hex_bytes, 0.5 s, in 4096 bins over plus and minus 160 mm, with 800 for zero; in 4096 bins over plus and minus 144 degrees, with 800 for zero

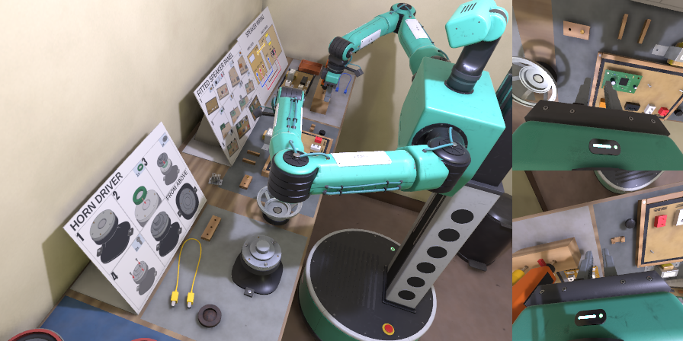R 389 821 1382, 0 100 0, -32 0 -95, 19. L 176 836 1016, -1 100 -2, 31 2 95, 27. Base. Camera 950, 8 67 74, 99 -12 0

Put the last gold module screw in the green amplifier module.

7FD805800800800800D41B7B5D4A857F1804800C12800800800
